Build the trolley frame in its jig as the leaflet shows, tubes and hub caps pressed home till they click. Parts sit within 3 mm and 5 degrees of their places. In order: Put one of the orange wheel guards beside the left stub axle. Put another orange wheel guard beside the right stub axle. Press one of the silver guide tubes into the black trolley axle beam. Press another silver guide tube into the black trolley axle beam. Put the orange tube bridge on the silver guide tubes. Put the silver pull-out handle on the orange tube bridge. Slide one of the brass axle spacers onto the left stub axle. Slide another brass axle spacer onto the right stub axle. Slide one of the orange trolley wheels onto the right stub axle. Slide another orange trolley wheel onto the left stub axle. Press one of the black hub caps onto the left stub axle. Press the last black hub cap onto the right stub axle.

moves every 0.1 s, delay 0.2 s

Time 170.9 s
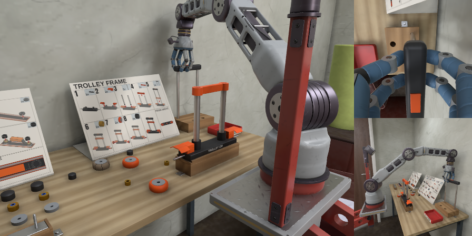C516 R507532577494600495433499574020t518485645i518521645m482521645r482484644e547473493

R501495500
hold
hold
R500494499
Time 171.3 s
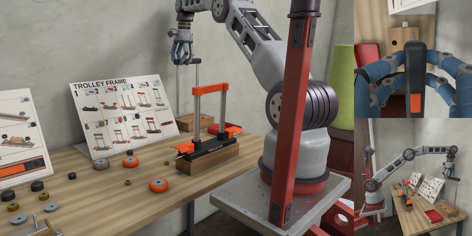C516 R507526577493600495433500574020t518485645i518521645m482521645r482484644e547473494

R500488497
R501484487501500500500
R503482477
R506476463
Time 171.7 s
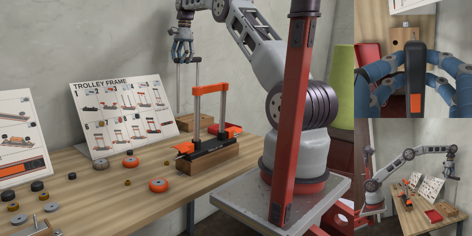C516 R507523576493600494433500574020t518485645i518521645m482521645r482484644e547473494

R507474455
R507469449501500499500
R507469450
R507467450
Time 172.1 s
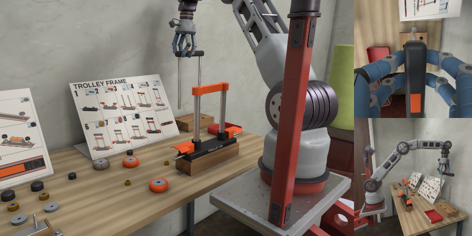C516 R509514562493600495433499574020t518485645i518521645m482521645r482484644e552457479

R507466450
R507465450
R507465451
R507465452500499500500
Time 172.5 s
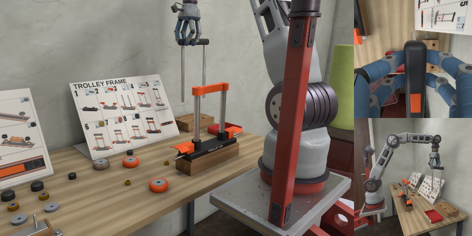C516 R513501541494600496433499574020t518485645i518521645m482521645r482484644e558444459

R507464452
R507465451
R506466450500500499500
R506468449
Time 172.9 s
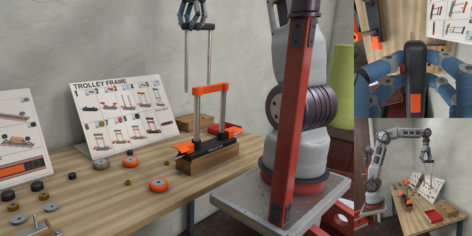C516 R516486521494600497433498574020t518485645i518521645m482521645r482484644e566436441

R506470448501500500500
R506474446
R506478445
R505485445
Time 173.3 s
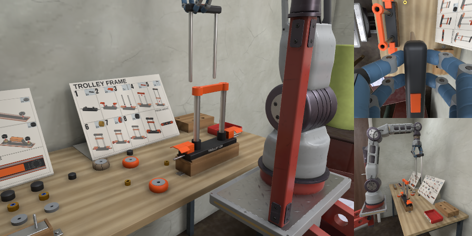C516 R519473499494600498433497574020t518485645i518521645m482521645r482484644e574433425

R505490446
R504496455
R503501466
R501508481
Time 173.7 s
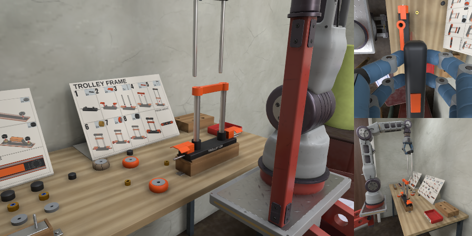C516 R522466476494600499433497574020t518485645i518521645m482521645r482484644e586433410

R500510492500499499500
R500508499
R500502500500500500500
hold
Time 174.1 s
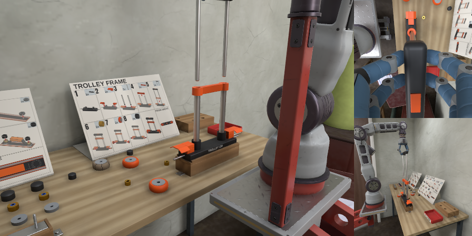C516 R523469466495600498432498574020t518485645i518521645m482521645r482484644e592434406

hold
R501504500
R503509501500499501500
R503511501
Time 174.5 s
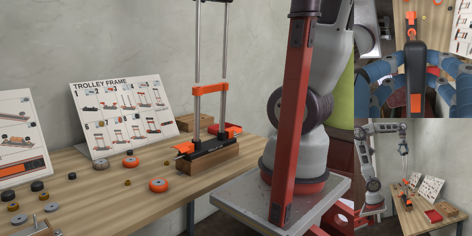C516 R523469466494600498432498574020t518485645i518521645m482521645r482484644e592434405

R501510500
R500509500
R500509500
R500509500
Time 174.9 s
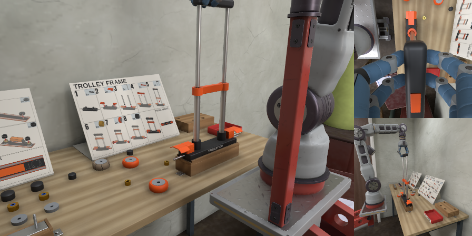C516 R524474466493600498432497573020t518485645i518521645m482521645r482484644e593434404

R500508500
R500505500
Rt500539473m500446457r500550460
hold
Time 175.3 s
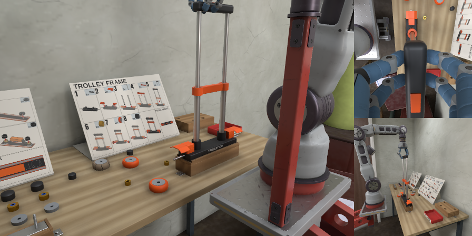C516 R524478466494600498432497573020t518485645i518521645m482521645r482484644e594435403

hold
R500509500
R500520500
R500529500
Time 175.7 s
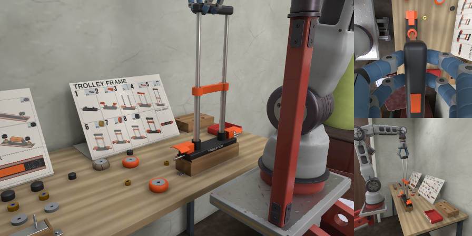C516 R524478466493600498432497573020t518485645i518521645m482521645r482484644e594435403

R500534500
R500537500
R500537500
R500537500
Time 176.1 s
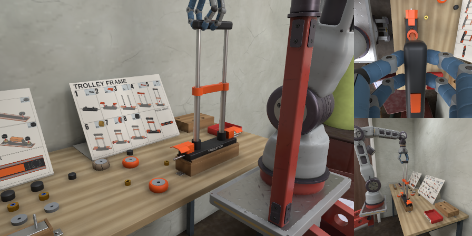C516 R523492466494600498432497573020t518485645i518521645m482521645r482484644e595435402

R500537500
R500535500
R500533500
R500526500
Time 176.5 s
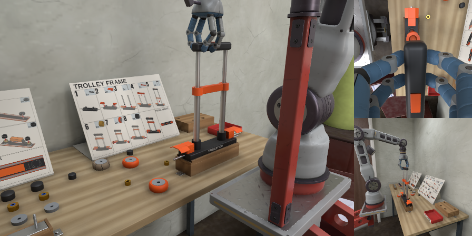C516 R523508466494600498432497573020t518485645i518521645m482521645r482484644e595435402

R500518500
R500513500
R500511500
R500507499
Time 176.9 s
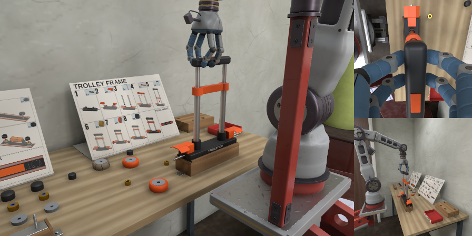C516 R523518466494600498432497573020t518485645i518521645m482521645r482484644e594434404

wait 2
R500501500
R500501500500500500500t500533479i500449465m500450466r500545468
Rt500529485i500458476m500459477r500539480
Rt500503502i500484498m500484498r500511500
Rt500467507i500520506m500521506r500472507
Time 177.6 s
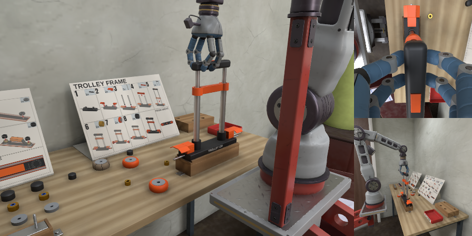C516 R524520466493600498432497573020t518485645i518521645m482521645r482484644e593434404

Rt500446502i500542504m500542504r500449503
Rt500452500i500544501m500544501r500448499
Rt500471495i500533496m500533496r500464495
Rt500488496i500520495m500520495r500483495
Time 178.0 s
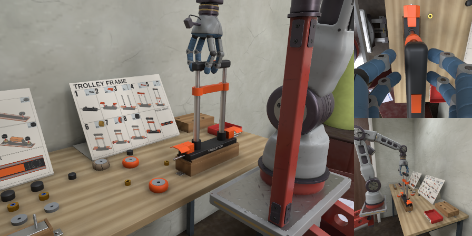C516 R523520466494600498432497573063t518457653i518536652m482536652r482463652e593434404

Rt500492497
Rm500507498
hold
hold
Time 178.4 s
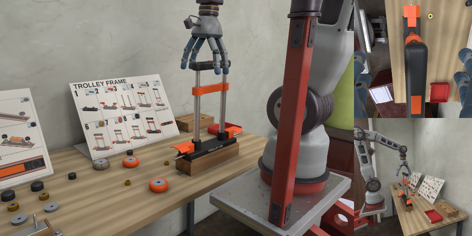C516 R524520466493600498432497573126t518427647i518572647m482571647r482427647e593434404

Rt500502500
R500497500t500505501i500498500m500498500r500503500
R500488500t500508500i500494500m500494500r500506500
R500481500t500509500i500491500m500491500r500509500
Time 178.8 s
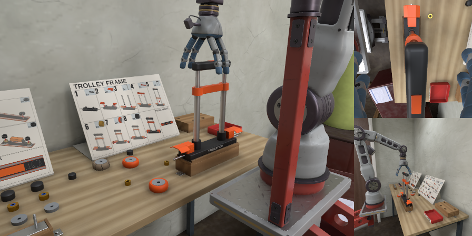C516 R524520466493600498432497573126t518425646i518574647m482574647r482426647e593434404

R499483499500502499500t500510500i500490500m500490500r500510500
R495492497500505498500t500509500i500490500m500490500r500510500
R485506493500510496500t500507500i500490500m500489500r500511500
R475519489500515494500t500505500i500490500m500489500r500511500
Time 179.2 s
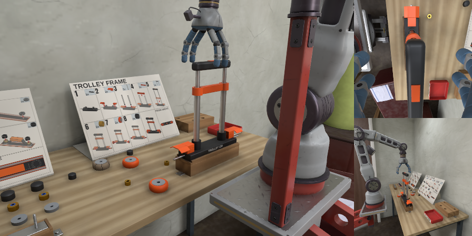C516 R523514466494600498433497574113t518435647i518565647m482564647r482436647e594435403

R465532487500521493500t500505500i500490500m500489500r500511500
R460541489499524491500t500506500i500490500m500489500r500511500
R461546493498526488500t500507500i500490497m500489495r500511495
R466547499498525486500t500508500i500489493m500489491r500512491
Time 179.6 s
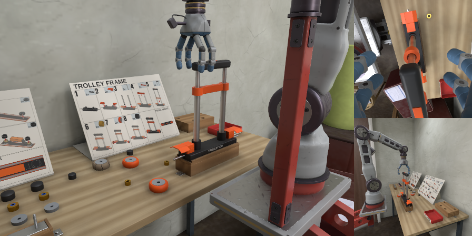C516 R514521462502600499450502586093t518444647i518553647m482552647r482448647e588433411

R472548504498524485500t500509499i500489489m500489487r500511487
R475550507498523483500t500509496i500490487m500490488r500510488
R479552510498523481500t500509492i500490490m500490492r500510492
R481555512498522481500t500509489i500490494m500490496r500509496
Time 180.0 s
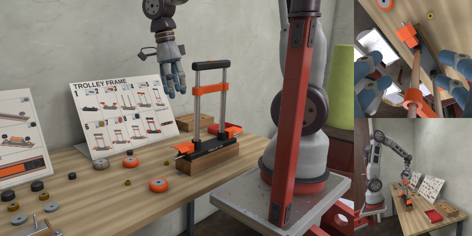C516 R500541461521598493485510598069t518453647i518539641m482537639r482464639e561435427

R484557514499521480500t500509488i500495498m500497499r500503499
R485559514499519480500t500509491m500497499r500503499
R487560514499518480500t500508495i500497500m500498500r500502500
R491557512500517482500t500507499
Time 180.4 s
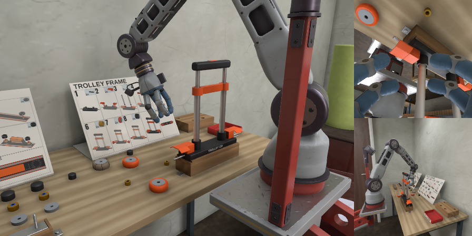C516 R492563465544588480521511597046t518466635i518527631m482526631r482474631e530449443

R495548508501514485500t500499503i500492497m500493498r500507498
R500535504501510490500t500498502i500499500m500499500r500501500
R505524499500506495500t500503499
R508514496i500502501
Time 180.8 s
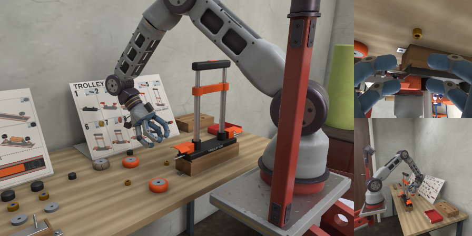C516 R489586469560573467546502589035t518473632i518524631m482524630r482476630e508472458

R506506496t500504498
hold
R500500500
hold
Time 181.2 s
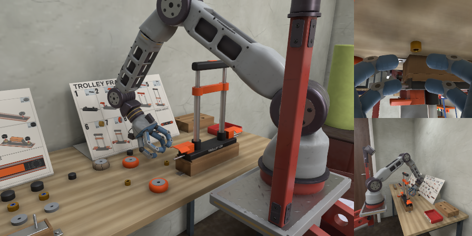C516 R491593469561571464551500586032t518476631i518524631m482523631r482477630e505477460

R501501500
R506505499
R511509498t500502500i500498500m500498500r500502500
R513512496t500501500i500499500m500499500r500501500
R512513495t500503499i500496498m500496498r500504498
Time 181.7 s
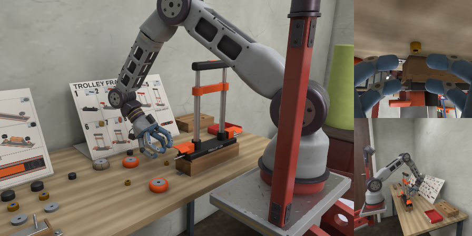C516 R492594468561571464550500586032t518476631i518524631m482524631r482476630e505477460

R511513494t500501500i500498500m500498500r500502500
R509510495t500499500i500499500m500499500r500501500
R505506497t500501499i500497499m500497499r500503499
Rt500501501i500499501m500499501r500501501
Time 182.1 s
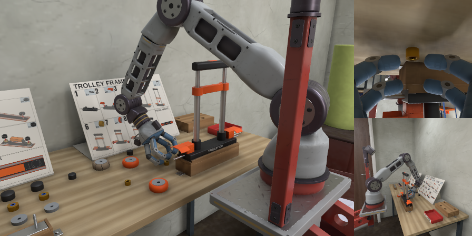C516 R497599466561571464550500586027t518478630i518521630m482521630r482479629e505478461

Rt500501500i500499500m500499500r500501500
Rt500503499i500496499m500496499r500504499
Rt500502500i500498500m500498500r500501500
Rt500505501i500496501m500496501r500504501
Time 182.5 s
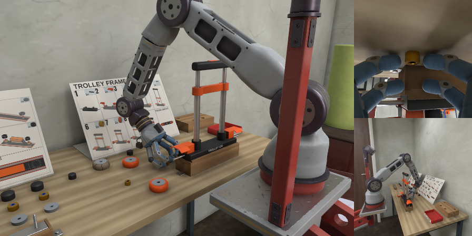C516 R498601466561571464550500586025t518479630i518520630m482520630r482480630e505478461

Rt500504501i500496501m500496501r500503501
Rt500504501r500504501
Rt500504500i500495500m500495500r500505500
Rt500499500i500500499m500495500r500505500
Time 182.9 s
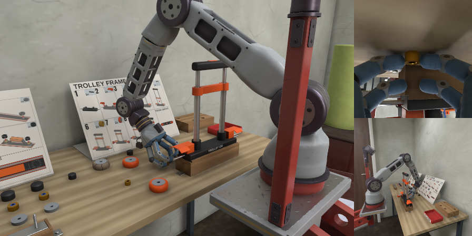C516 R498601466561571464550500586016t518484631i518516631m482515631r482484630e505478461

Ri500500499m500495500r500505500
Rm500495500r500505500
Rm500495500r500505500
Rm500495500r500505500
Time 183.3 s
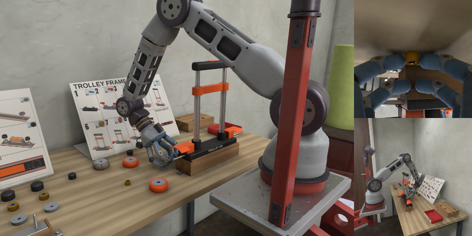C516 R498601466561571464550500586016t518483631i518515631m482510631r482490631e505478461

Rt500503499i500498499m500498499r500502499
Rt500506498i500494498m500496497r500504497
Rm500495497r500505497
R499498501t500505498i500493498m500495497r500505497
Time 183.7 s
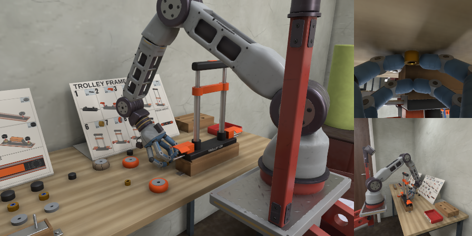C516 R498601466561571464550500586015t518484631i518515630m482506631r482493631e505478461

R496491502
R494485504
R493482504i500494497
R494484504
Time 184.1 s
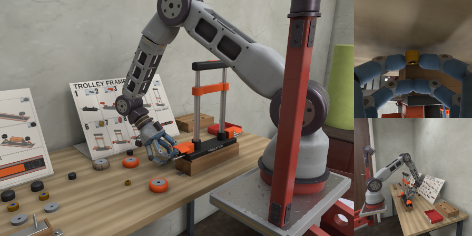C516 R497598466561571464550500586013t518485631i518514631m482506630r482494630e505477461

R496491502
hold
R500500500
hold
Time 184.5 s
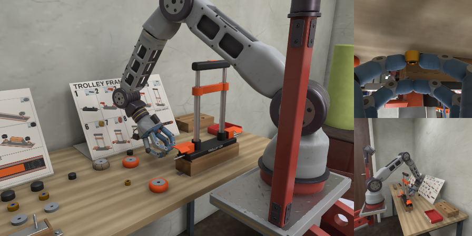C516 R495593468561571464550500586013t518485631i518514631m482506630r482494630e507475460

R500498500500499500500t500505498i500492496m500494497r500506497
R499494500t500506497i500490495m500493496r500507496
R497490499499497501500
R491490497496492502500t500507497m500492496r500508496
R487492494493487504500i500490495
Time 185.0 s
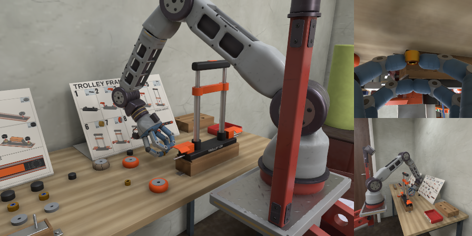C516 R495592468561571465549500587013t518485631i518514631m482506630r482494630e507474460

R486494493490482505500
R488493491488478506500
R489494491486476506500
R492494491486475506500
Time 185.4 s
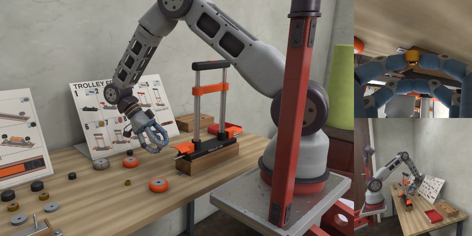C516 R490588465564571470529513595012t518486631i518514631m482505630r482494630e506473456

R495495491486475505500
R497495490486475505500
R498497491485476504500
R499497492485476503500
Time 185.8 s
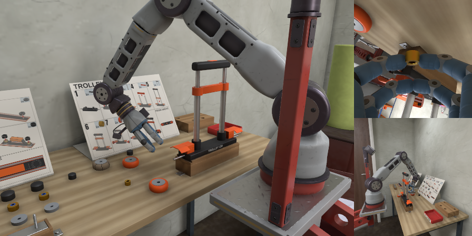C516 R487586461567571480492534594012t518486631i518514631m482505630r482494630e504472450

R499498492485476503500
R500498492485475503500
R501500492485475502500
R501500492485476502500
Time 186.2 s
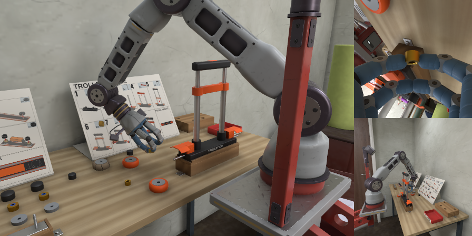C516 R487585458570571488459552575012t518486631i518514631m482505630r482494630e503471445

R501500492485476501500
R502500492485476501500
R502502492485475500500
R502501492485475499500
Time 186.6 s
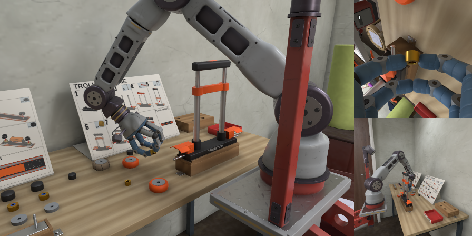C516 R488585455571571498437564543012t518486631i518514631m482505630r482494630e502469440

R502502493484476499500
R502502493484476498500
R502503493485476498500
R503503492485476498500
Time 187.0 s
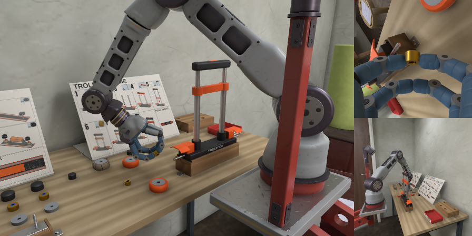C516 R489585452571571507429571502012t518486631i518514631m482505630r482494630e502468435

R503503493485476497500
R502503493485476496500
R503504493485476496500
R503504493485476495500
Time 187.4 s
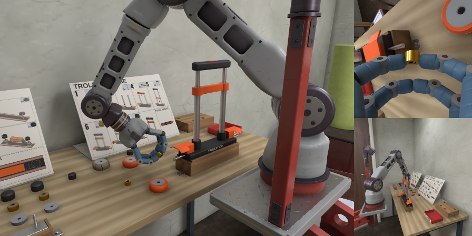C516 R490587450569570517439570463012t518486631i518514631m482505630r482494630e502467430

R503504493485476495500
R503505493485476494500
R503504493485476494500
R503505493485476493500
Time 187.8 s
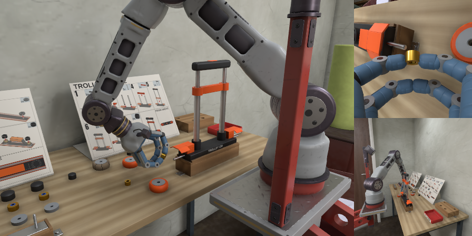C516 R491588447567570526463561430012t518486631i518514631m482505630r482494630e502467426

R502505494486476493500
R502506494486476493500
R503505494486476492500
R503505494486476492500
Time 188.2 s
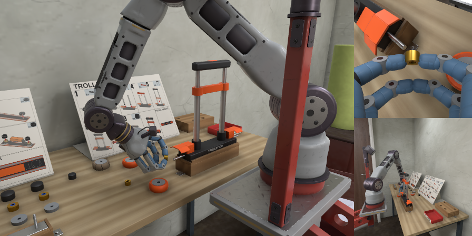C516 R492591445564569534497546411012t518486631i518514631m482505630r482494630e501467421

R502506494486476491500
R502506495487476491500
R502506495487476490500
R503505495488478491500
